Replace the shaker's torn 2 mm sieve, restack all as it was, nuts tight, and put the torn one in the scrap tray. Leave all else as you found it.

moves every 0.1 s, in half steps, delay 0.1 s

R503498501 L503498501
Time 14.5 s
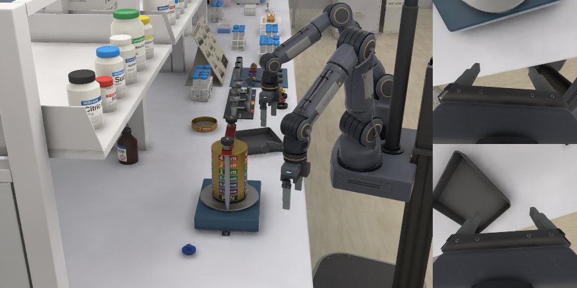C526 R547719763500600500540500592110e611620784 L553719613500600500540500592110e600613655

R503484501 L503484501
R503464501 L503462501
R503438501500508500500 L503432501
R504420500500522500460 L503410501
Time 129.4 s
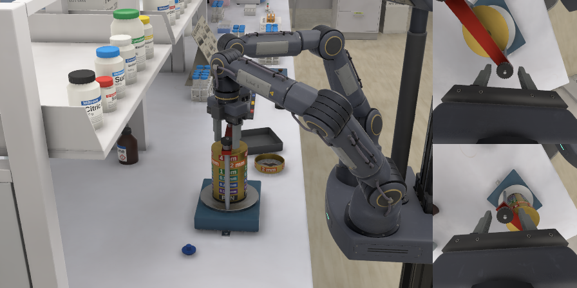C526 R508670643500600500570500429060e581616673 L504669604500600500570500429060e564626555

R503456501 L503456501
R503452501 L503452501
R507464506500498500500 L503464501499498498500
R523476532500488500500 L507468495499484498500
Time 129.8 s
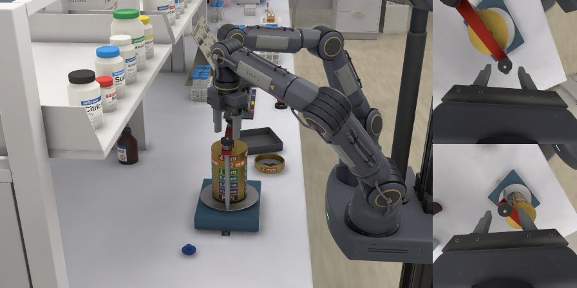C526 R508662643500600500570500429060e581616672 L505662605500600500570500429060e564625557

R542484563500478500500 L512470487500470500500
R559490582500470500500 L520476479499464503500
R564494589500468500540 L523486471498464501500
R562498591500468500540 L524494469500464500500
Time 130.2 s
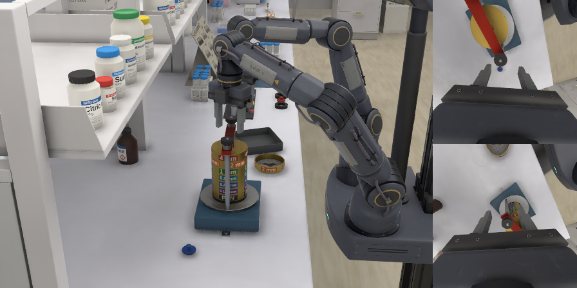C526 R517659656500600500581500442060e589611681 L507657601500600500583500445060e566623558

R561500594502468499540 L523496467500462500540
R562504591502468499540 L525496466500462500540
R562512591500468500540 L525496464500462500540
R562526589500468500532 L525496466500464500540
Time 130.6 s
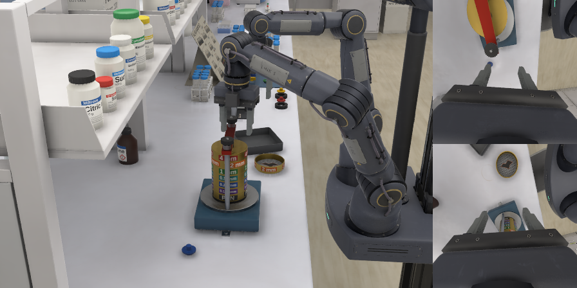C526 R529660675499600500593500462085e602608697 L511656594500600500595500469068e574620555

R557544583502468499500 L525496466500464500535
R548564571502468499500 L525496466500462500500
R540580557500468500500 L525496464500462500500
R529592540499468498500 L525496464500464500500
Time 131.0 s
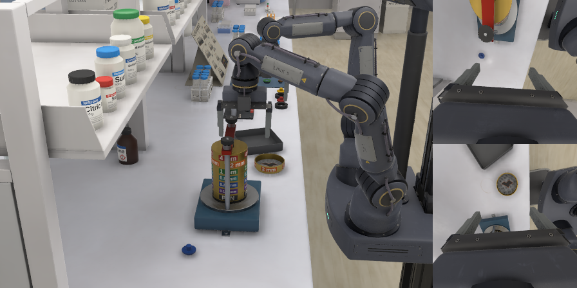C526 R540671691499600500599501485110e615609710 L516656587500600500600500496110e583617553

R519600527502468499500 L525496466500464500500
R510606513502468499500 L525496466500464500500
R506606504500468500500 L525498464500464500500
R503608501500468500500 L525496464500464500500
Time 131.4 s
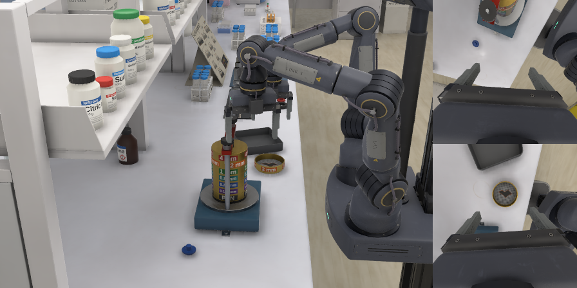C526 R543692696500600500600500508110e617609712 L521655580500600500598500522110e592614553

R503604501498470501500 L520496470500468500500
R503602501498470501500 L515498483500480500500
R503594501501472502500
R502574499501478502500
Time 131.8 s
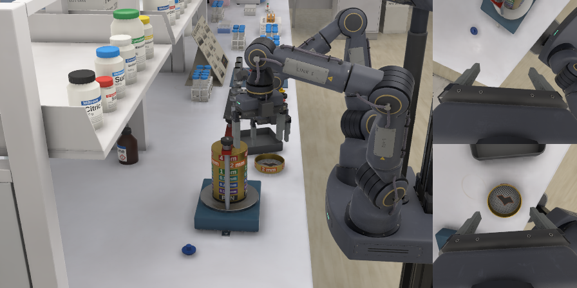C526 R543715696500600500595500530110e606609707 L524655575500600500592500540110e598613554

R502554499500484500500
R502528499500490500500
R503510501
hold
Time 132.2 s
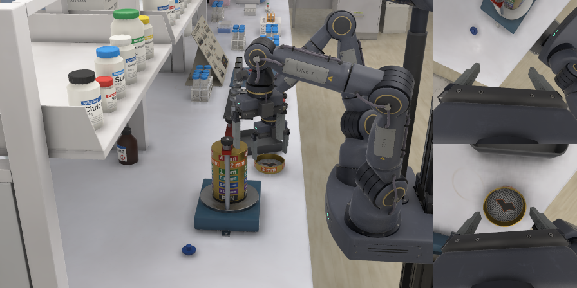C526 R543724696500600500592500540110e598610704 L524655575500600500592500540110e599612554

hold
R502506499
R500516500
R502530499
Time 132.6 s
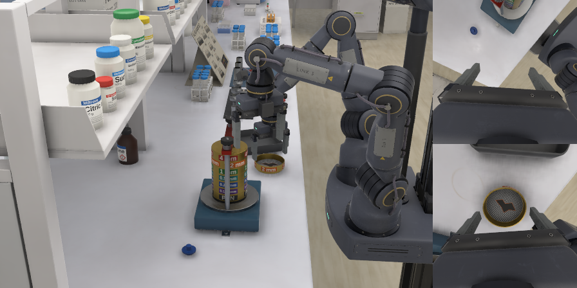C526 R543725696500600500592500540110e597610704 L524655575500600500592500540110e599612554

R502536499
R502532499
R500522500
R502510499
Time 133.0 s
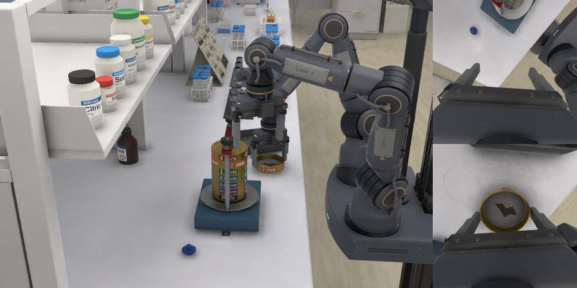C526 R543732696500600500592500540110e591612702 L524655575500600500592500540110e598612554

hold
hold
hold
R503498501498500501482
hold
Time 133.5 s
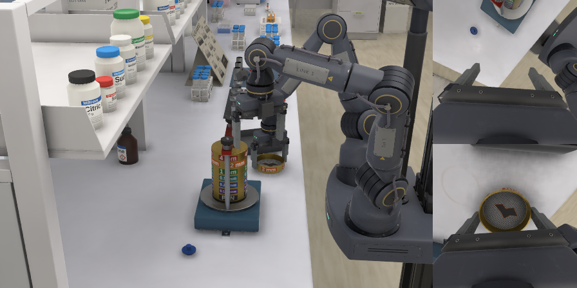C526 R543733696500600500592500540110e590612702 L524655575500600500592500540110e599612554

hold
hold
hold
hold
R500490500500498500500
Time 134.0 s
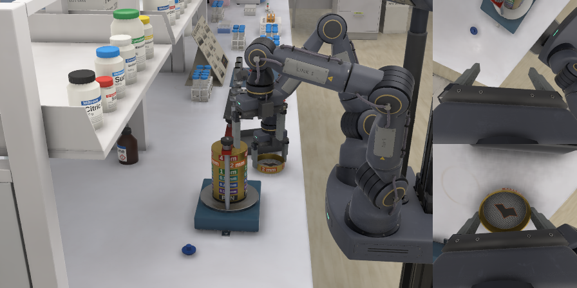C526 R543733696500600500592500540106e590612702 L524655575500600500592500540110e598612554

R500470500500494500500
R501444502500486500500
R502422506500480500500
R500412522500478500500
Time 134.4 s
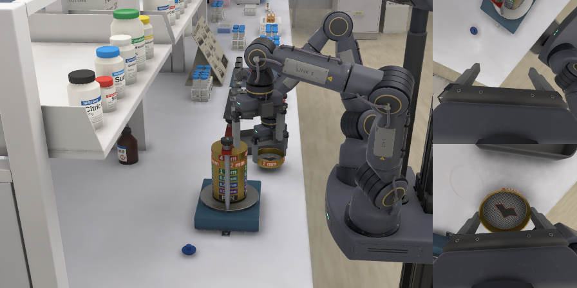C526 R543725696500600500589500546106e595611704 L524655575500600500592500540110e599612554

R496416545500476500500
R491436568500474500500
R487460587502474499500
R487480598502474499500
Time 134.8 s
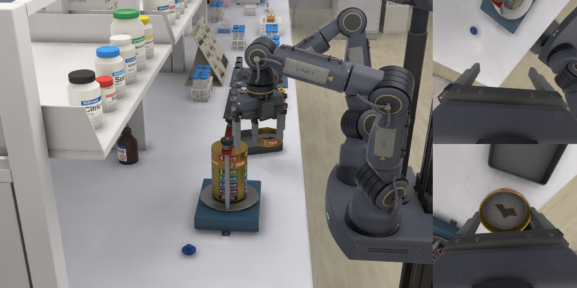C526 R541710707500600499579501561106e607609710 L524655575500600500592500540110e598612554

R487492602500474500500
R488500604500474500500
R487504602501474502500
R487516596501474502500
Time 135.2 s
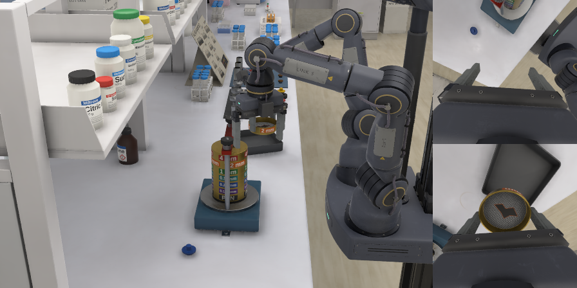C526 R538709731500600499564501576106e603611713 L524655575500600500592500540110e598612554

R489532584501476502500
R492544561502480499500 L502498499
R497544531502484499500
R500532511500490500500
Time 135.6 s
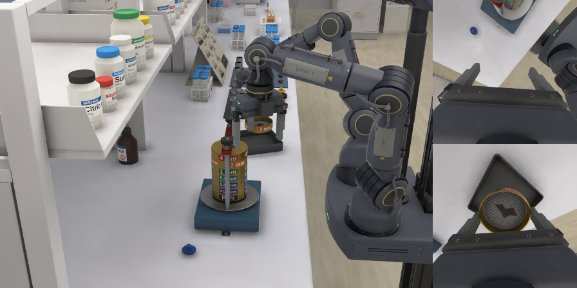C526 R536716744500600500553500585106e596614715 L524655575500600500592500540110e598612554

R503514501501494502500
R502502499
R502498499
hold
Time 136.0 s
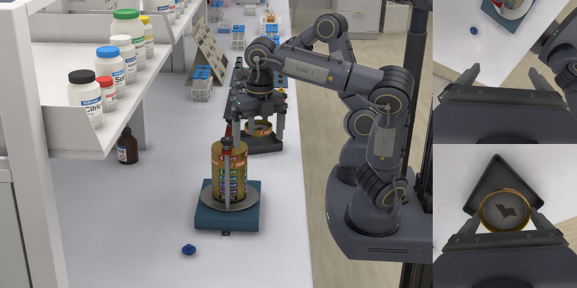C526 R536719744500600500550500587106e593615716 L524655575500600500592500540110e598612554

hold
hold
R501498497
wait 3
R497506497
R493518494
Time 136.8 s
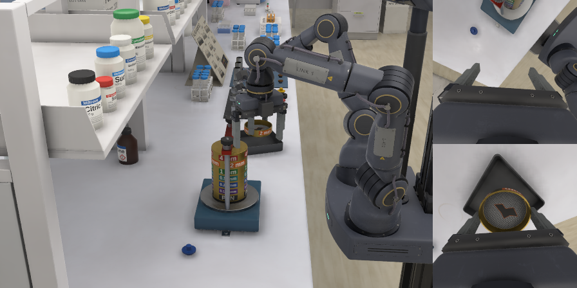C526 R535719744500600500550500586106e593615716 L524655575500600500592500540110e598612554

R495536493
R500550496e462514498
R502544499e465514499
R502530499e477512501
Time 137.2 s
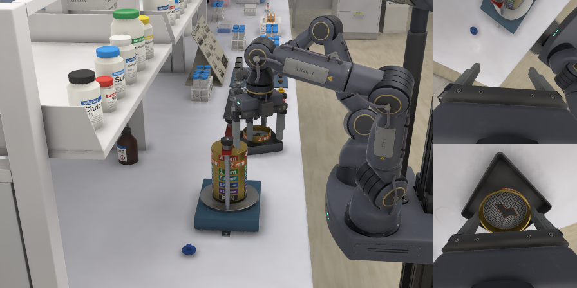C526 R534726743500600500550500586106e588617716 L524655575500600500592500540110e598612554

R502518499e486508503
R502512499e491506504
R502506499
hold
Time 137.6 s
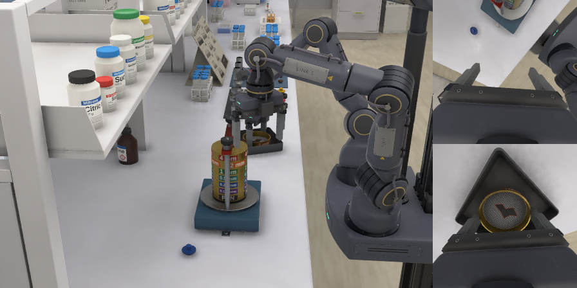C526 R534732743500600500550500586106e584619716 L524655575500600500592500540110e599612554

hold
R502500499500500500510
hold
R502486499
R502464499
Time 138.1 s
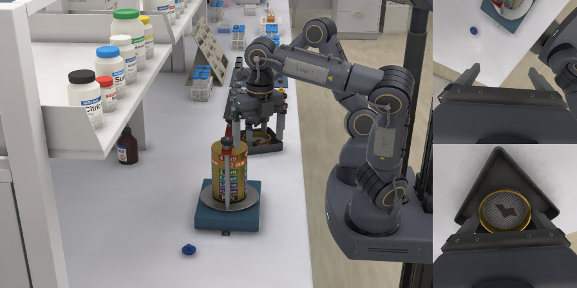C526 R534732743500600500550500586110e584619716 L524655575500600500592500540110e598612554

R503438501
R506420500
R514416499
R525416497
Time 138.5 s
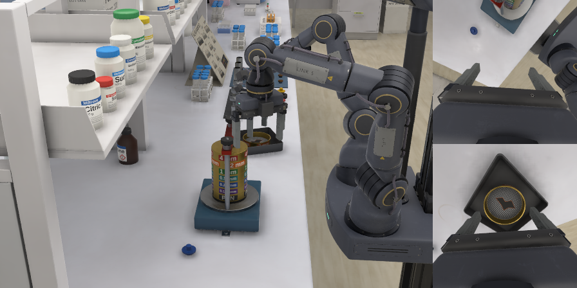C526 R535719743499600500550500587110e591615715 L524655575500600500592500540110e598612554

R533428497
R533446497
R527466498
R514486499
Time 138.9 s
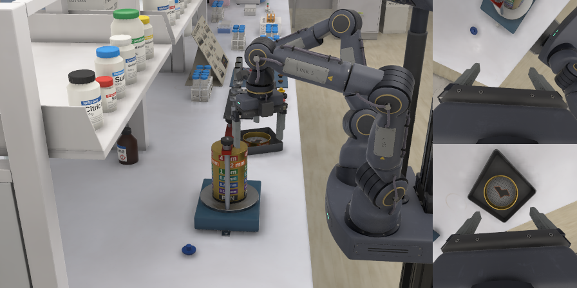C526 R541705743499600500550501586110e604611715 L524655575500600500592500540110e598612554

hold
R502498499
hold
R502498499
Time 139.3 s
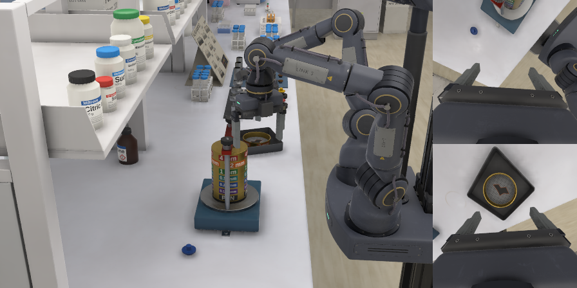C526 R542705742500600500550500587110e606611715 L524655575500600500592500540110e598612554

hold
hold
hold
hold
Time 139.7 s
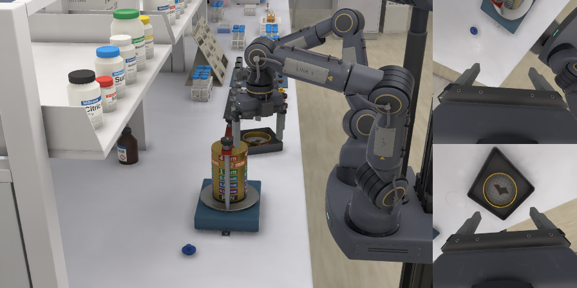C526 R542705742500600500550500587110e606611715 L524655575500600500592500540110e598612554

hold
hold
hold
hold
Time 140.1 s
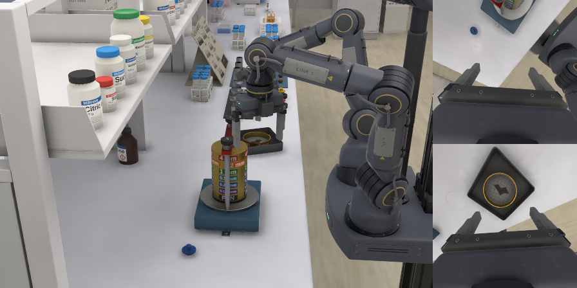C526 R542705742500600500550500587110e606611715 L524655575500600500592500540110e598612554

done
